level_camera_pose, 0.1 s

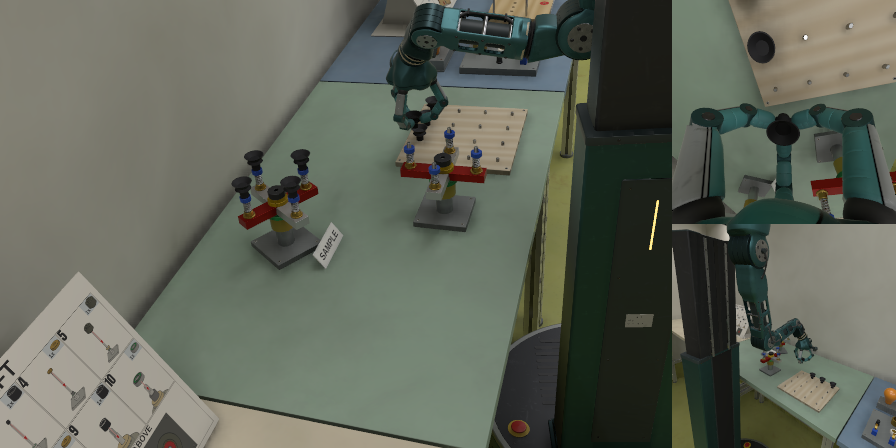R 69 779 1388, -1 100 0, 48 1 -88, 22, tips 0 -20 136, 16 9 137, -16 9 136. Base. Camera 877, -7 59 81, 99 12 0
R517695597499600500548501412022t500500500i500500500m500500500 B500500500

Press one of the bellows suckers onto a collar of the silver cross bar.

R521686589499600500554500416007t500502499i497498499m502498499
